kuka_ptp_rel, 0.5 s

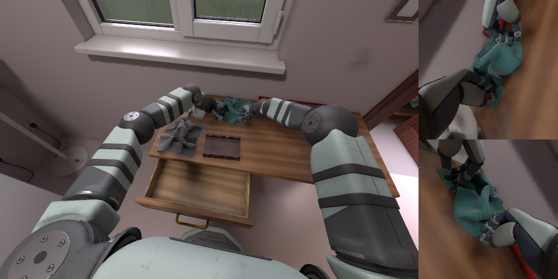R joints 103 -3 18 57 7 -9 -19, 683 -70 813, 1 1 -100, 95 30 2, 3, tips 13 31 105, 18 48 105, 4 47 105, -11 44 102. L joints 79 14 94 49 45 13 -89, 678 67 813, 2 0 -100, -91 42 -2, 0, tips 12 -35 104, 18 -47 105, 4 -46 105, -11 -44 102. Torso joints 690. Base. Head 10 55. Camera 125 13 1412, 56 10 -82, 17 -98 0

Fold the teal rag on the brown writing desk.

R: PTP_REL {A1 0.16, A2 -0.03, A3 0.03, A4 0.05, A5 0.05, A6 -0.10, A7 0.05}
R: GRIP(0.3)
R: SET_thumb({thumb_x -0.2, thumb_y 7.4, thumb_z 0.3})
R: SET_index({index_x 0.1, index_y -5.8, index_z -0.1})
R: SET_middle({middle_x 0.0, middle_y -6.0, middle_z 0.1})
R: SET_ring({ring_x -0.1, ring_y -3.4, ring_z 0.1})
L: PTP_REL {A1 -0.02, A2 0.01, A3 -0.07, A4 -0.09, A5 -0.25, A6 -0.09, A7 -0.07}
L: SET_thumb({thumb_x 0.5, thumb_y -6.2, thumb_z -0.6})
L: SET_index({index_x 0.0, index_y 6.5, index_z -0.3})
L: SET_middle({middle_x 0.0, middle_y 6.5, middle_z 0.0})
L: SET_ring({ring_x 0.0, ring_y 3.3, ring_z 0.1})
